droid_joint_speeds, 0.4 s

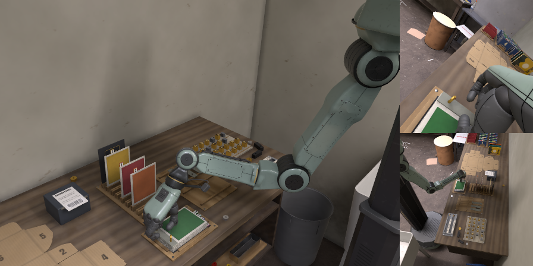R joints -51 17 85 29 -77 -51, 347 504 38, 1 1 -100, -21 98 1, 17, tips 22 31 129, 23 81 131, 8 52 89, -13 48 79. Torso joints 756. Base. Camera -426 928 899, 71 -51 -48, -57 -82 3

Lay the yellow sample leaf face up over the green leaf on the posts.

[-0.01, -0.04, 0.41, -0.15, -0.22, 0.40, 0.85, 0.000, 0.000, 0.000, 0.000, 0.000, 0.000, 0.000, 0.000, 0.000, 0.000, 0.000, 0.000, 0.000, 0.000, 0.000, 0.000]
